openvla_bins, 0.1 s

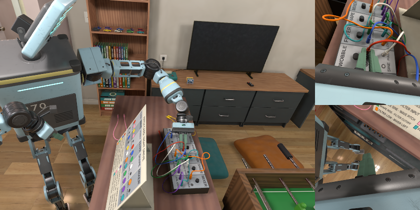R -417 137 824, 28 50 82, 77 39 -50, 0. L 132 213 991, -2 95 -31, -100 -4 -5, 9. Base. Camera 781, 7 -83 -55

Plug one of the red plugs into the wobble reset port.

128 128 128 128 128 128 1 128 128 128 128 128 128 0 128 128 128
